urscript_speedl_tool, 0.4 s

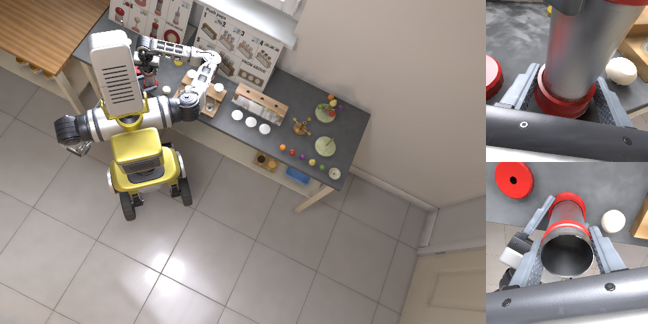R -229 1612 962, 0 100 0, 100 0 -4, 53. L -230 1710 961, 74 38 55, 60 0 -80, 65. Base. Camera 1734, 13 94 31, 99 -14 0

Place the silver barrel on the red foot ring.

speedl(in_tool([-0.002, 0.000, 0.000, 0.00, 0.00, 2.06]), a=5) # right
rq_move(163) # right
speedl(in_tool([0.000, 0.000, 0.000, 0.00, 0.00, 0.00]), a=5) # left
rq_move(144) # left
set_base([0.000, 0.000, 0.000])
